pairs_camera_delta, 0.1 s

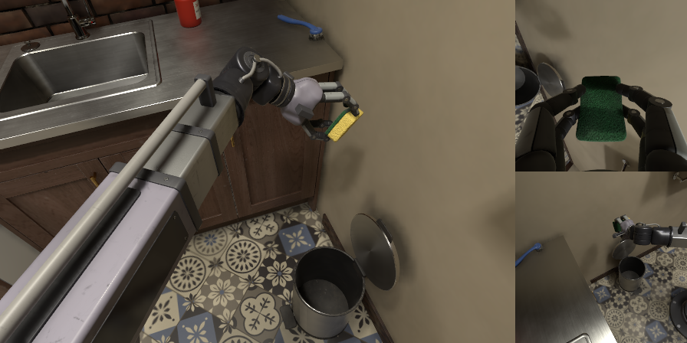R 180 -118 663, 84 23 50, 51 -65 -56, 43, tips 18 -30 147, 18 29 146, -18 32 148, -18 -32 148. Camera 1410, -7 -65 -76

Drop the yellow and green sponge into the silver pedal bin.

position x=+19 y=+55 z=-29 rotation rx=-12.2 ry=-4.7 rz=-2.1 grip=+1 thumb thumb_x=+0 thumb_y=+0 thumb_z=+0 index index_x=+0 index_y=+0 index_z=+0 middle middle_x=+0 middle_y=-6 middle_z=-1 ring ring_x=+0 ring_y=+6 ring_z=-1
